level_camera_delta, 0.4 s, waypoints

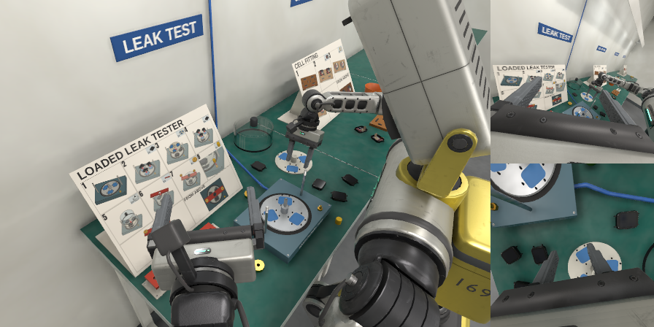R 187 639 787, -14 97 -21, -83 0 56, 55. L -47 317 296, -6 7 100, 99 -8 7, 110. Base. Camera 708, 1 64 77, 100 -1 0

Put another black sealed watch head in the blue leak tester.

R500500500 L501500500 B441500500
